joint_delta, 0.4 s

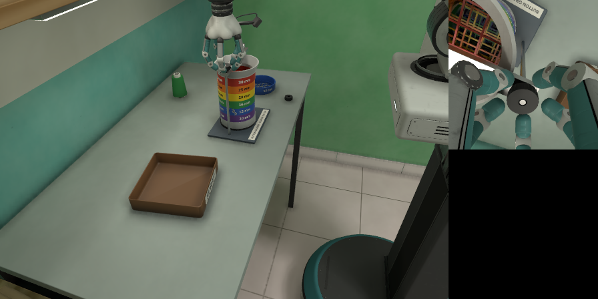R joints 1 29 92 0 58 -62, 633 -10 275, 0 0 -100, 49 87 0, 42, tips 0 -29 146, 27 -9 146, 17 23 146, -18 24 147, -27 -9 146. Torso joints 866. Camera 317 869 671, 29 -74 -61, -95 -32 -6

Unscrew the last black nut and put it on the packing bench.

R499501498499501992500t500500500i500500500m500500500r500499500l500500500
